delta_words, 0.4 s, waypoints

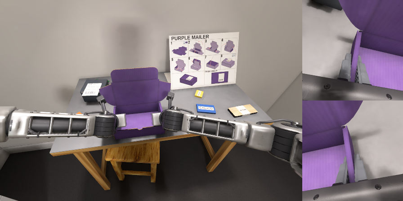R 48 488 408, -11 72 68, 99 0 15, 9. L -160 476 382, -11 72 69, 99 0 15, 9. Base. Camera 1298, 0 69 73, 100 0 0

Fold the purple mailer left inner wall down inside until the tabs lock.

R right 1 down 1 tipaway 0 close 9 L left 2 down 21 tipaway 0 close 8 B500500500
